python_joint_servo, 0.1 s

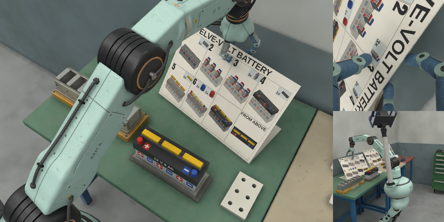R joints 8 37 52 0 68 4, 672 -96 258, 25 -5 -97, 95 -20 26, 56, tips 0 -36 147, 31 18 146, -32 18 147. Torso joints 280. Base. Camera -59 -336 938, 49 34 -80, 57 -82 1
arm.servo_j([0.137, 0.651, 0.909, -0.002, 1.189, 0.074])
arm.gripper.move(0.056)
arm.move_thumb(0.000, -0.036, 0.147)
arm.move_index(0.031, 0.018, 0.146)
arm.move_middle(-0.032, 0.018, 0.147)
torso.move(0.280)
base.move(0.000, 0.000, 0.000)

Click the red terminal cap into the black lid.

arm.servo_j([0.137, 0.651, 0.881, -0.002, 1.217, 0.074])
arm.gripper.move(0.057)
arm.move_thumb(0.000, -0.036, 0.146)
arm.move_index(0.032, 0.019, 0.146)
arm.move_middle(-0.031, 0.018, 0.147)
